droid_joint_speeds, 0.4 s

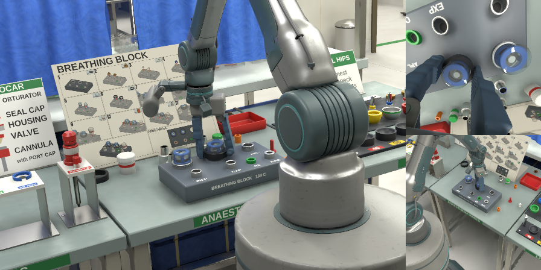R joints -4 35 110 1 35 31, 540 42 63, -1 1 -100, 46 89 0, 58. Torso joints 161. Base. Camera -941 559 673, 89 -31 -34, -35 -93 -6

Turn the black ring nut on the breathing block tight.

[0.10, 0.05, -0.10, 0.00, 0.05, 2.02, 0.41, 0.000, 0.000, 0.000, 0.000]
